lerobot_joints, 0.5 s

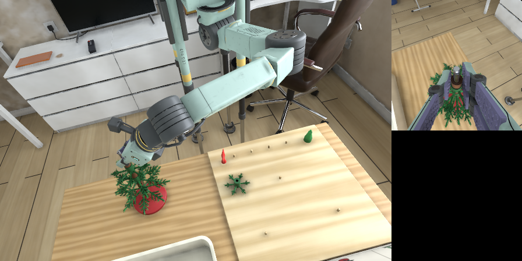R joints -17 102 85 84 42 69 57, 652 -397 244, -35 -62 -71, -87 50 0, 17. Torso joints 613. Camera 1044 -230 718, -66 5 -75, 25 96 -15
{"j1.pos": -17.5, "j2.pos": 102.0, "j3.pos": 84.5, "j4.pos": 84.2, "j5.pos": 41.9, "j6.pos": 69.1, "j7.pos": 56.7, "grip.pos": 14, "t1.pos": 613.0}

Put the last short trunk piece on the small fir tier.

{"j1.pos": -17.7, "j2.pos": 102.0, "j3.pos": 84.5, "j4.pos": 84.5, "j5.pos": 42.0, "j6.pos": 69.0, "j7.pos": 56.7, "grip.pos": 27, "t1.pos": 613.0}
